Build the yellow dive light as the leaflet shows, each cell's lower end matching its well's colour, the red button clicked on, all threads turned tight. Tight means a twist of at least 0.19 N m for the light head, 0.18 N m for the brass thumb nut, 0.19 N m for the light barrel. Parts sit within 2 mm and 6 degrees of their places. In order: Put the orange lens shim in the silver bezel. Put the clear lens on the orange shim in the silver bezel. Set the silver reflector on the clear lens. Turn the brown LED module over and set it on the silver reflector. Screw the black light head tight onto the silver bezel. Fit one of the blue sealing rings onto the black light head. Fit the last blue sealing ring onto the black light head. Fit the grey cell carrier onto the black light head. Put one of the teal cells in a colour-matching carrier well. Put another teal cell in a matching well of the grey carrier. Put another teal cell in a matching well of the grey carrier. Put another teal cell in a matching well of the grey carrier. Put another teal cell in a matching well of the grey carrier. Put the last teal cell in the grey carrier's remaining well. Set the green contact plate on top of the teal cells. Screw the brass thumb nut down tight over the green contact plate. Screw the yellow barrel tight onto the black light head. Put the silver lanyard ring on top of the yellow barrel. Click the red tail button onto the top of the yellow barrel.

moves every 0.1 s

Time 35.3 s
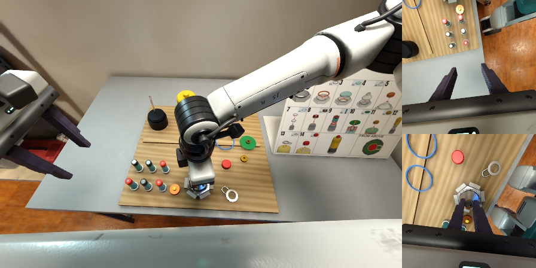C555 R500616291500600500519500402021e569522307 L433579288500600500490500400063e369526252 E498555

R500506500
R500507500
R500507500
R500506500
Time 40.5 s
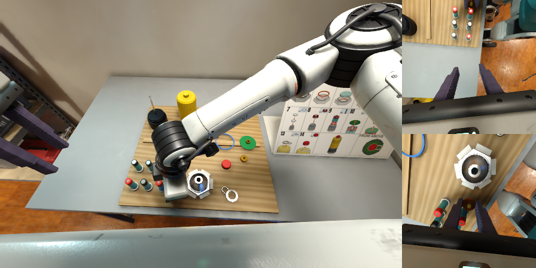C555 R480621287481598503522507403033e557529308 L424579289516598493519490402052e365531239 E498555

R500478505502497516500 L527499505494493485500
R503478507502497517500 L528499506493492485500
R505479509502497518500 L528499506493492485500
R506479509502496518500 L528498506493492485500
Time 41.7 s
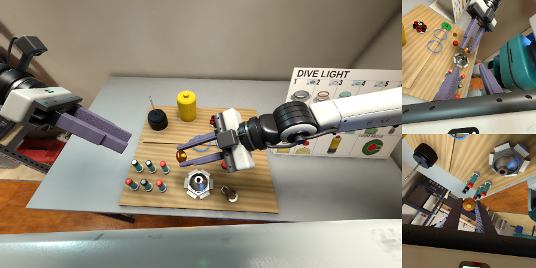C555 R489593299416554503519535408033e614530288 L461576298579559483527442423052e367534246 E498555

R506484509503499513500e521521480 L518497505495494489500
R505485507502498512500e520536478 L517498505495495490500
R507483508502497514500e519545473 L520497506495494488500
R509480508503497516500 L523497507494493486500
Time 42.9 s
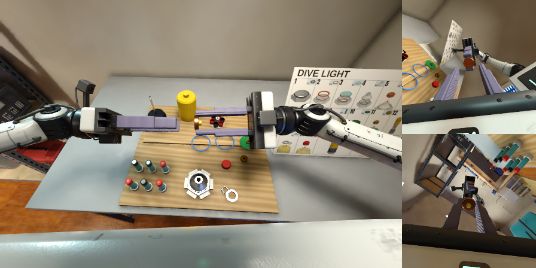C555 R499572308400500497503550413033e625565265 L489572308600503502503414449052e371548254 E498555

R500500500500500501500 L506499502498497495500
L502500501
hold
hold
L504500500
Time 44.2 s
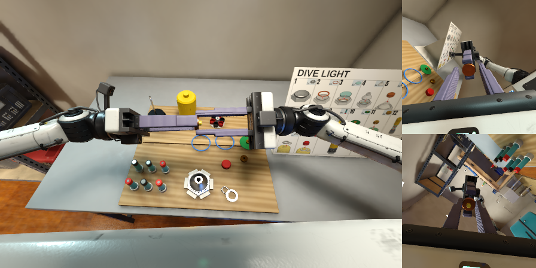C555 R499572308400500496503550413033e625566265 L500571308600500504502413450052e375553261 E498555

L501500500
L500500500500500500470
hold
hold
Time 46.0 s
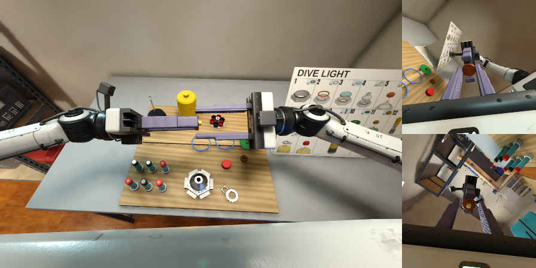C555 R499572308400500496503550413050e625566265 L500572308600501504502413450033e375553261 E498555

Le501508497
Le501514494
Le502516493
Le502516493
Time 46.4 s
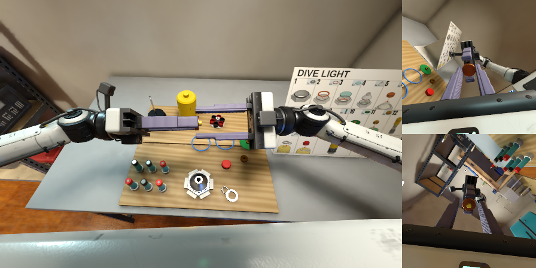C555 R499572308400500496503550413050e625566265 L500572308600501504502413450033e375558259 E498555

Le503516493
R501500500 Le503516493
R507500500 L495500500e501511492
R514500500500500499500 L490501499500500501500e497503491
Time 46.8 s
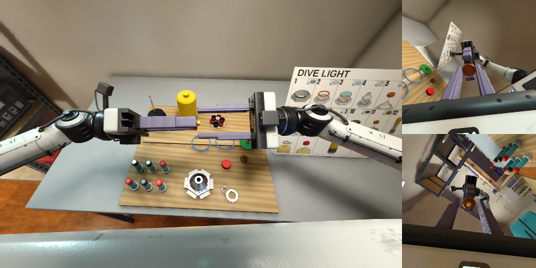C555 R501571309400500496503550413050e625565264 L498572308600501504503413450033e376564256 E498555

R521501499501500497500 L487504498500500504500
R526502498501500494500 L488507496500500507500
R526502497500500490500 L493511495500500511500
R524503496500500487500 L498515494499500514500
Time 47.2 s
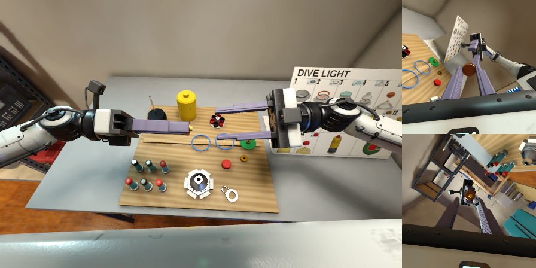C555 R512572308401512497509550414050e631557258 L494576307599514504514414451033e373559253 E498555

R522504495500499484500 L502517494499500516500
R521504493500499483500 L504518494499500517500
R521504494501500483500 L504518494499501517500
R520505494501500483500 L504517493500501517500
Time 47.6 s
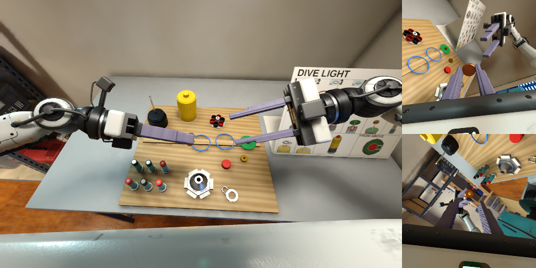C555 R521574305407537497521546414050e636546254 L496584304592539503536420451033e373551258 E498555

R520505494500499482500 L504517493500500518500
R521504494500499482500 L503517493499500518500
R522503494501500483500 L503518493499500517500
R522504494501500483500 L503517494499500517500
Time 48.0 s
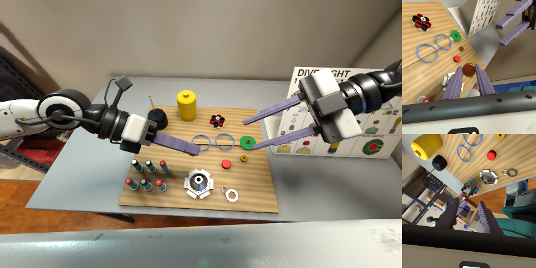C555 R531576302420561497533540415050e637541251 L498592301578562502555432452033e376544266 E498555

R522504493501500482500 L503516494499499517500e516483526
R522503494500500482500 L502517494499499517500
R522503494500500482500 L502517493499500517500
R523503494500500482500 L502516493499500518500
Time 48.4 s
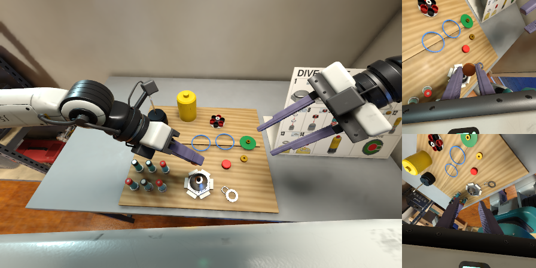C555 R541578300440580498543530415050e637539252 L499599298559581502572449453033e384537278 E498555

R523502494501499483500 L502515493500500518500
R523502494501499483500 L501515493500500517500
R523502494500500482500 L501515493499500517500
R523502494500500482500 L501515494499500517500
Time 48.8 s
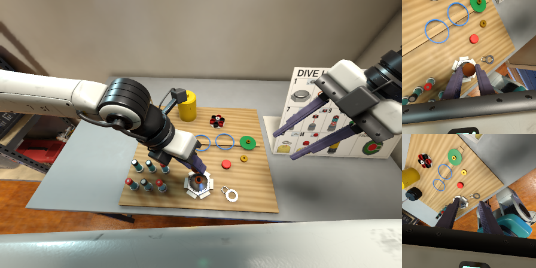C555 R551578297464593499550518415050e636537256 L499606295535594501583469453033e399532291 E498555

R524502494500500482500 L501515493499500517500e541489522
R524501494500500483500e496494514 L501514493500500517500e545488520
R522500494501500484500 L501512494500500516500
R520500495501500485500 L501511494500500514500
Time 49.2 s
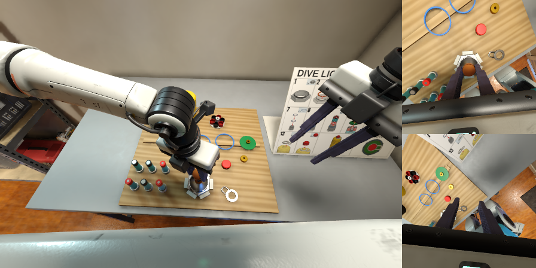C555 R562579294489599500553506415050e633535262 L500613292510599500588491454033e418528300 E498555

R516500496500500487500 L501509495500500511500
R511500497500500491500 L500506497500500508500
R506500498500499495500 L500503498499500504500
hold
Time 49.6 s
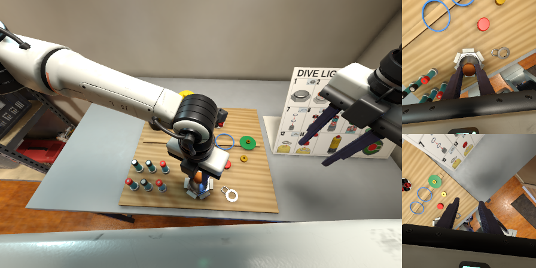C555 R566579293500600500553500415050e632535266 L500615291500600500589500454033e428528302 E498555

L500500500500500500500
hold
hold
L501501500
L501502500
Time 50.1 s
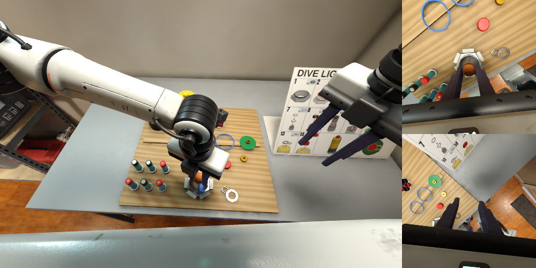C555 R566579293500600500553500415050e632535266 L500615291500600500589500454033e428528302 E498555

L500505500
L500507499
L500507499
L500505500
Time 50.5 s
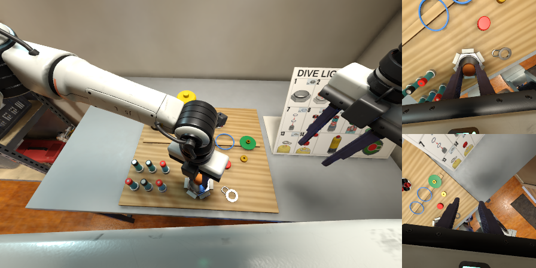C555 R566579293500600500553500415050e632535266 L500618291500600500589500454033e429530302 E498555

L500503501
hold
hold
L500501500500500500511
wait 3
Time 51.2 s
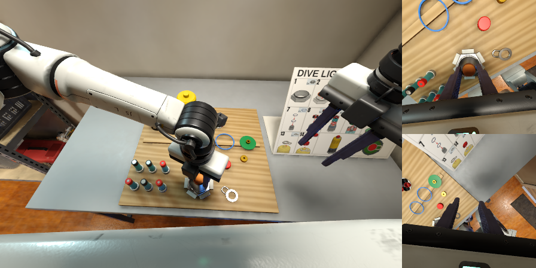C555 R566579293500600500553500415050e632535266 L500618291500600500589500454044e429530303 E498555

hold
hold
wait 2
L499492500500499500500
L498484501500497500540
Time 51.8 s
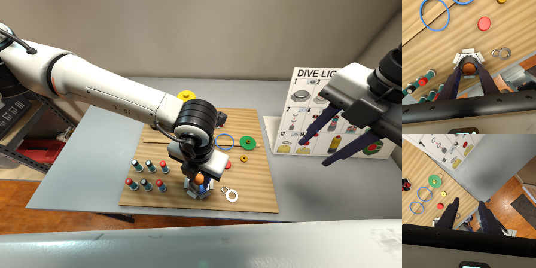C555 R566579293500600500553500415050e632535266 L500616291500600500589500455044e428529302 E498555

L496478506500495500540
L492476512500494500540
L486477521500493500540
L482480528500493500520
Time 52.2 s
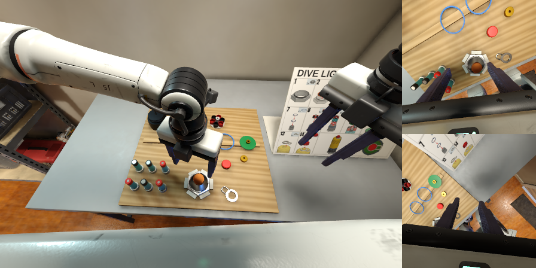C555 R566579293500600500553500415050e632535266 L495606298500600500593500464096e422524301 E498555

L478484534500492500500
L475487538500492500500
L474488539500492501500
L474489539500492501500
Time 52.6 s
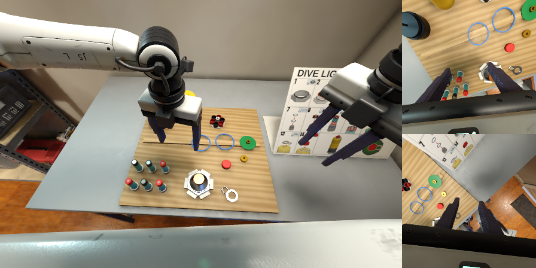C555 R566579293500600500553500415050e632535266 L484600315500600500597500475096e413522297 E498555

L474489539500492500500e487494493
L474488539500492500500
L475488539500492500500
L475488539501492501500
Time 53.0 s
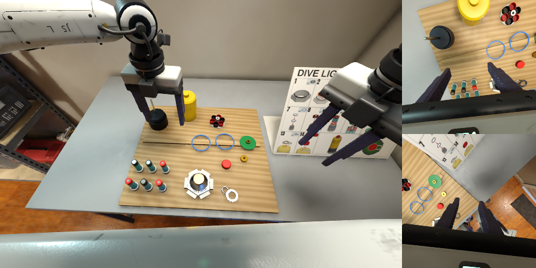C555 R566579293500600500553500415050e632535266 L472595332500600499599499488096e408520294 E498555

L474489539501492501500
L474489538501492500500
L477490535501492500500
L479491531501494501500
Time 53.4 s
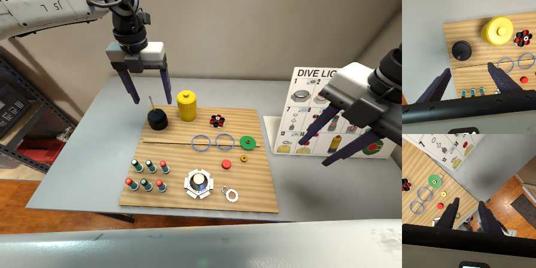C555 R566579293500600500553500415050e632535266 L461590348500600499600500500096e408520295 E498555

L485493525501495501500
L490495517
L494497509500498500500
hold
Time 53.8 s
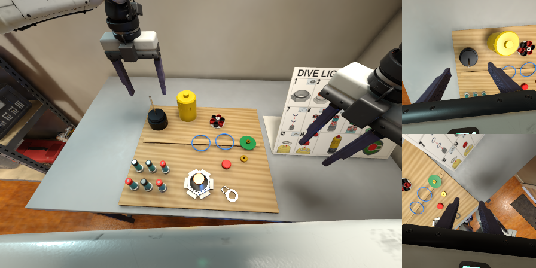C555 R566579293500600500553500415050e632535266 L457588354500600499600500504096e411520296 E498555

hold
hold
L500507500
L499515500
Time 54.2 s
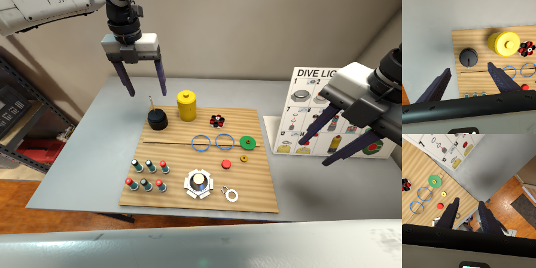C555 R566579293500600500553500415050e632535266 L457589354500600500600500504096e411521296 E498555

L499524500501500501500
L500531500
L500536500
L500537500
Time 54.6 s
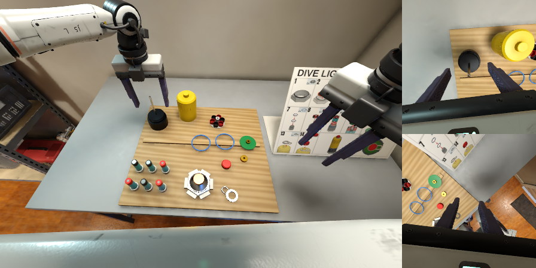C555 R566579293500600500553500415050e632535266 L457604354499600500600501504096e410527297 E498555

L500537500
L500535500
L500530500
L500524501
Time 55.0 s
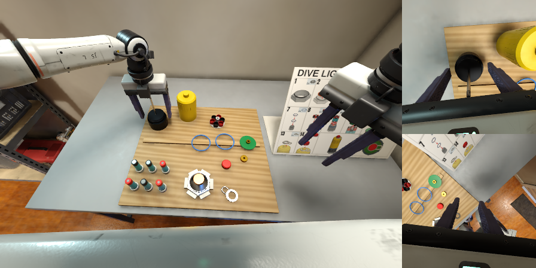C555 R566579293500600500553500415050e632535266 L457619354499600500600501504096e411534297 E498555

L500516500
L500509500
hold
L500501500
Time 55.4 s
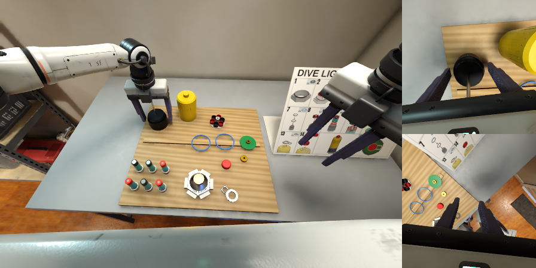C555 R566579293500600500553500415050e632535266 L457622354499600500600501504096e412537298 E498555

L500500500500500500468
hold
hold
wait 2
L500500500
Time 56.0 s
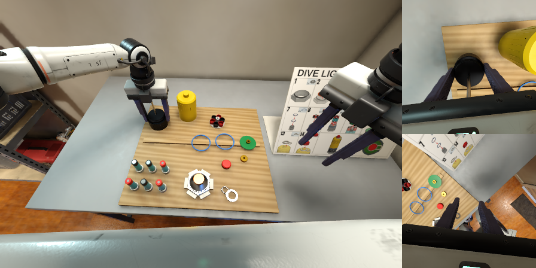C555 R566579293500600500553500415050e632535266 L457622354499600500600501504075e412537298 E498555

hold
hold
L501494498500498500500
L503487494500495500500
Re500500501 L509482488500492499500e495485498
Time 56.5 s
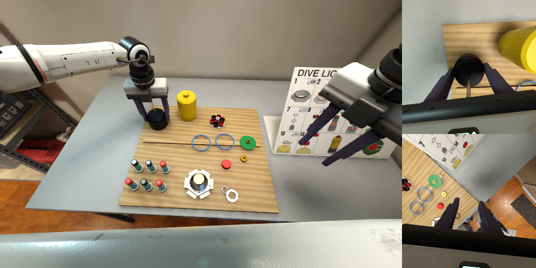C555 R566579293500600500553500415050e632535266 L458620353499600500600501508076e411535297 E498555

L514480480500490499500e495484498
L520482471500489500500
L524485465500488500500
L526487462499487500500
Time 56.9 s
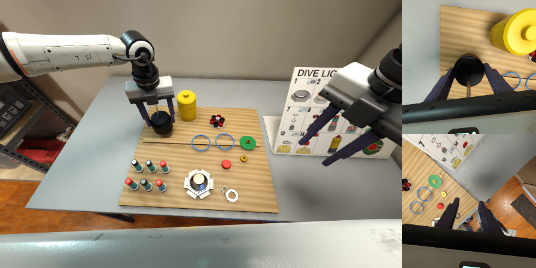C555 R566579293500600500553500415050e632535266 L466613341500600501597500525076e408529296 E498555

L526488460499486500500
L527489459499487500500
L527489460499487500500
L527490460499486500500
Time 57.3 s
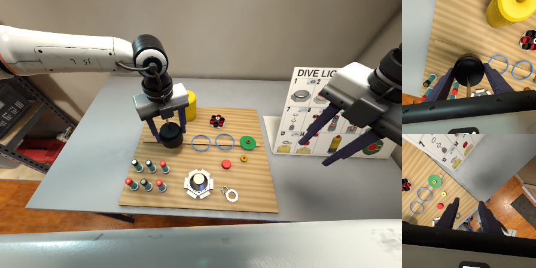C555 R566579293500600500553500415050e632535266 L478608323499600500590500544076e410525296 E498555

L527489460499486500500
L527489460499487500500
L527490460500487500500e519488505
L526491462500487500500e522487505
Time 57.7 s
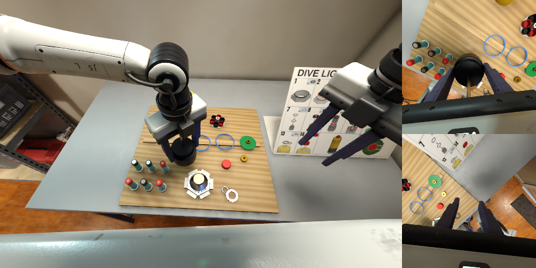C555 R566579293500600500553500415050e632535266 L490604306499600501579500562076e417521298 E498555

L524494464499487499500
L519501470499487499500
L514507478499489500500
L509510487499492500500
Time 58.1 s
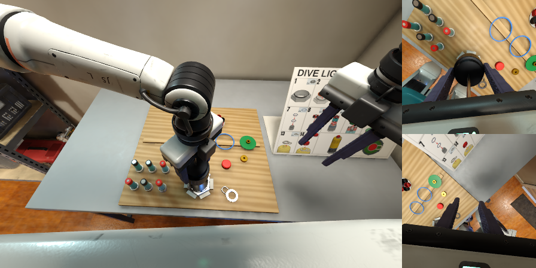C555 R566579293500600500553500415050e632535266 L499604293499600500565500576076e426519301 E498555

L505511494500494500500
L501507498
hold
hold
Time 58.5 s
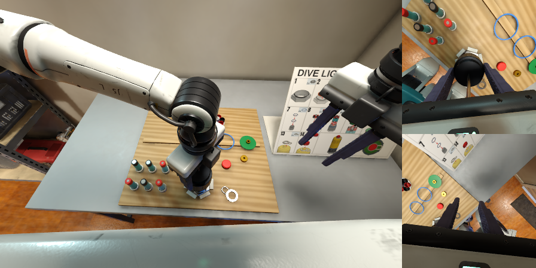C555 R566579293500600500553500415050e632535266 L500608291499600500561500579076e428521301 E498555

hold
L500500500
L500502500
L500505500
L501507500
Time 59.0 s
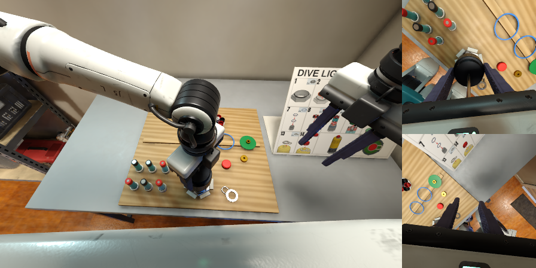C555 R566579293500600500553500415050e632535266 L500609291499600500561500579076e429521301 E498555

L500510500
L500513500
L500513500
L500511499
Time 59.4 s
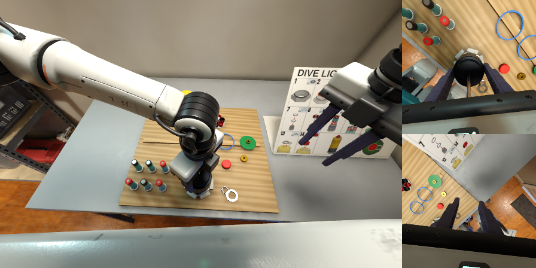C555 R566579293500600500553500415050e632535266 L500615291499600500561501579076e429525302 E498555

L500507500
L500504500
hold
hold
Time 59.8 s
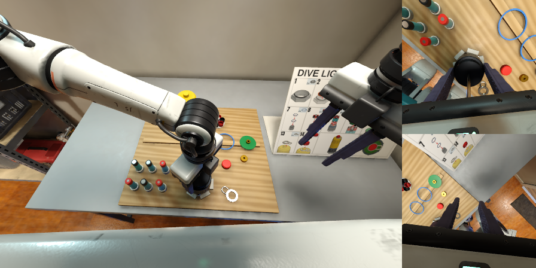C555 R566579293500600500553500415050e632535266 L500617291499600500561501579076e430526302 E498555

L500500500500522499500
L500500500500544499500
L500500500500551499500e501498499
Re501499500 L500500500500552500500
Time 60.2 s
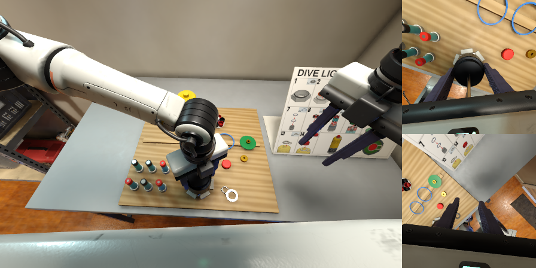C555 R566578293500600500553500415050e632535266 L500617291500600500593500537076e430525302 E498555

L500500500500552499500
L500500500500552499500
L500500500500552500500
L500500500500552500500
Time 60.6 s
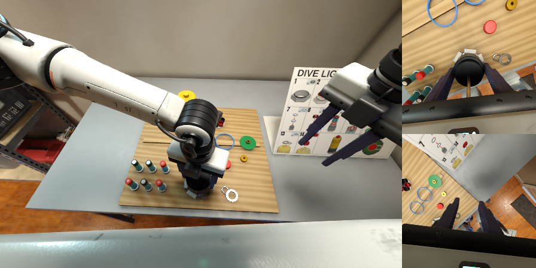C555 R566579293500600500553500415050e632535266 L500617291499600500591501458076e430526302 E498555

L500500500500552499500
L500500500500552499500e500498499
L500500500500552500500
L500500500500552500500
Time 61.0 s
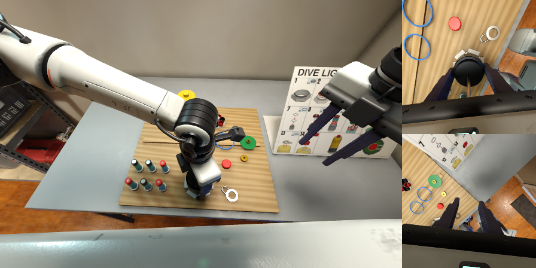C555 R566578293500600500553500415050e632535266 L500617291500600501533501406076e430525302 E498555

L500500500500552500500
L500500500500552500500
L500500500500552500500e500498500
L500500500500552500500
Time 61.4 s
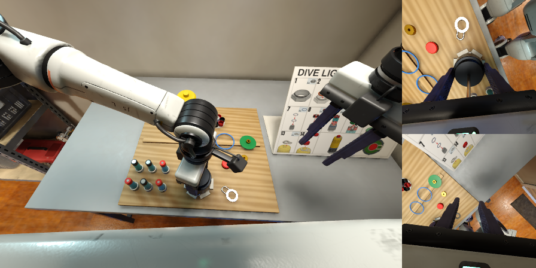C555 R566578293500600500553500415050e632535266 L500617291500600501455501411076e430525302 E498555

L500500500500552500500
L500500500500552500500
L500500500500552500500
L500500500500552500500
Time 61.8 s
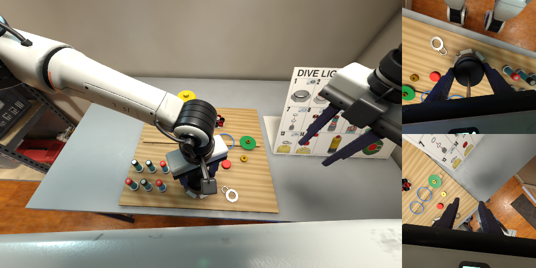C555 R566579293500600500553500415050e632535266 L500617291500600500405500470076e429526302 E498555

L500500500500552500500e501498500
L500500500500552500500
L500500500500552500500
L500500500500552500500
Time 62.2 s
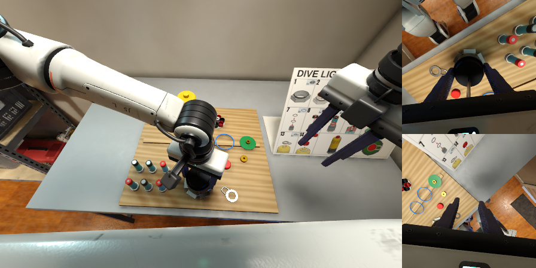C555 R566579293500600500553500415050e632535266 L500618291500600500408500539076e430526302 E498555

L500500500500552500500
L500500500500550500500e501498500
L500500500501540500500
L500501500500527500511
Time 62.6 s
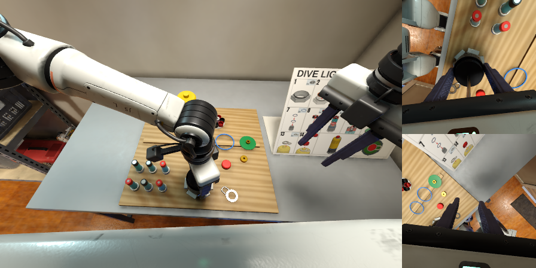C555 R566579293500600500553500415050e632535266 L500618291500600500466500594076e430525302 E498555

L500501500500514500500
hold
hold
hold
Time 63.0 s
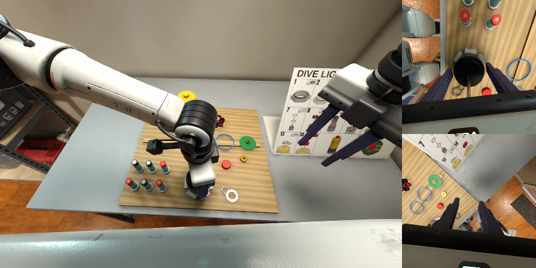C555 R566579293500600500553500415050e632535266 L500618291500600499478500598087e430526302 E498555

hold
L500500500500496500500
L500500500500478500500
L500500501500458500500
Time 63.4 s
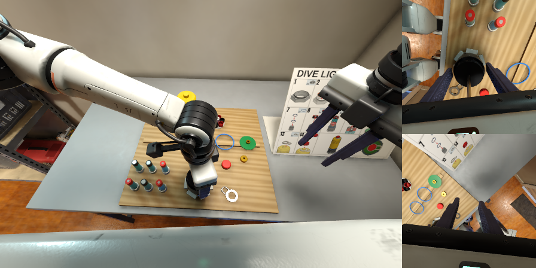C555 R566579293500600500553500415050e632535266 L500618291500600500464500593087e430526302 E498555

L500500500500449500500e500499500
L500500500500448500500
L500500500500449500500
L500500500500448500500e499500500
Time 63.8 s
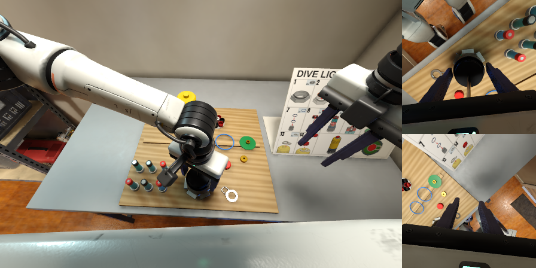C555 R566579293500600500553500415050e632535266 L500618291500600500409500540087e430526302 E498555

L500499500500448500500
L500499500500448500500
L500500500500448500500e499500500
L500501500500449500500
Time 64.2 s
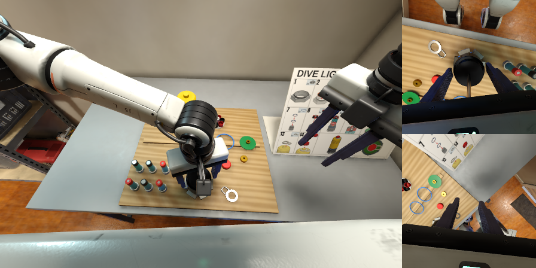C555 R566579293500600500553500415050e632535266 L500618291500600500408500462087e430526302 E498555

L500500500500449500500e499499500
L500500500500448499500
L500500500500448500500
L500500500500448500500e501499500
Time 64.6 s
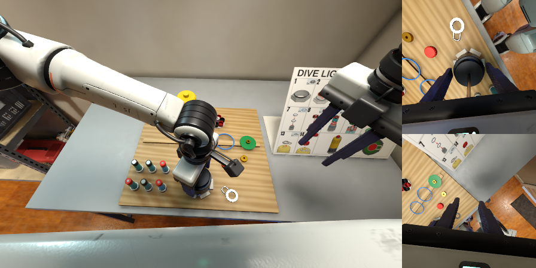C555 R566579293500600500553500415050e632535266 L500618291500600500463500407087e430526302 E498555

L500500499500448500500
L500500500500449500500
L500500500500449500500
L500500500500448500500e500499500
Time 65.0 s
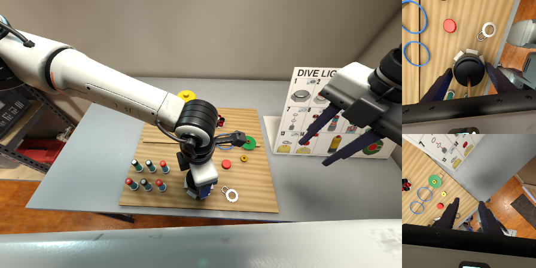C555 R566579293500600500553500415050e632535266 L500618291500600500540500408087e430526302 E498555

L500500500500448500500
L500500500500448500500
L500500500500448500500
L500500500500451500500
